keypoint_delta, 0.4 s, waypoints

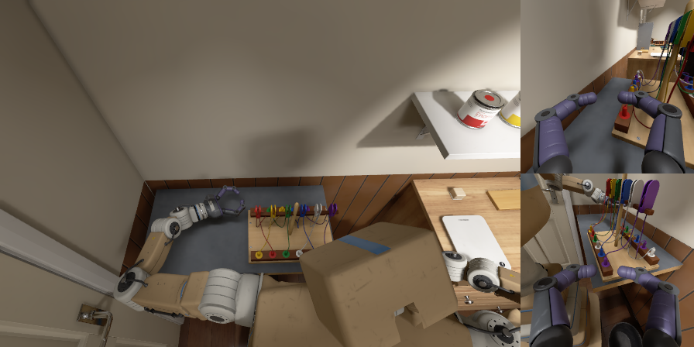R 356 864 288, -91 29 28, 29 0 96, 27, tips 0 -22 130, 0 22 131. L -65 874 504, 90 7 44, 44 1 -90, 28, tips 0 22 130, 0 -22 130. Base. Camera 1012, 0 82 57, 100 0 0

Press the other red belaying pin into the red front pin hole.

done
